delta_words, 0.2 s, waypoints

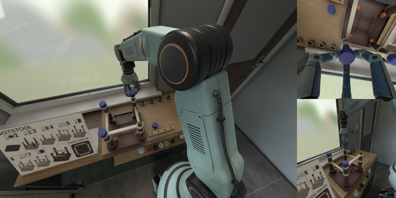R -105 453 457, 0 100 -1, -100 0 1, 33, tips 0 -25 145, 23 13 146, -19 12 146. Base. Camera 743, 0 75 66, 100 0 0

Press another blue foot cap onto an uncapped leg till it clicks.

R right 1 down 13 away 2 tipnear 1 close 15t500530484i461479470m538478470 B500500500
